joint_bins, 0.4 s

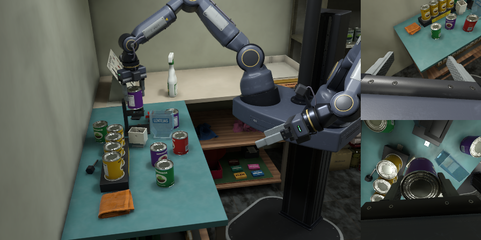R joints 50 31 23 81 147 -63 79, 436 -512 226, 0 0 -100, -99 11 0, 67. L joints 18 21 0 121 69 43 26, 457 151 283, 44 -74 -51, -90 -37 -24, 110. Torso joints 561. Base. Camera 1189 619 766, -60 -67 -44, -73 68 -4

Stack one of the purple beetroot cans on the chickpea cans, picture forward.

94 147 116 102 128 115 204 132 128 128 128 128 128 128 128 255 128 128 128 128
